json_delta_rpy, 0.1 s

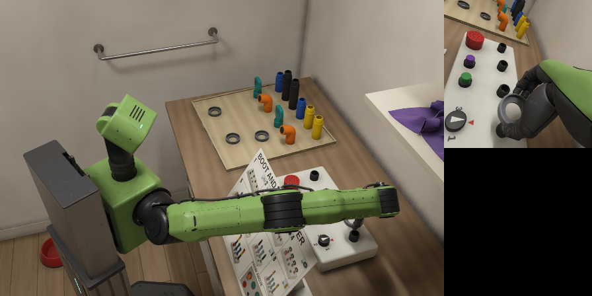R 538 -430 145, -4 7 -100, 74 68 2, 51, tips 15 12 124, 24 78 125, 6 79 125, -10 42 56. Base. Camera -294 -849 1187, 47 58 -67, 77 -64 -2

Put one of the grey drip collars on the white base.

{"arm": {"grip": 0.38}, "base": {"forward": 0.0, "left": 0.0, "turn_left": -0.7}}
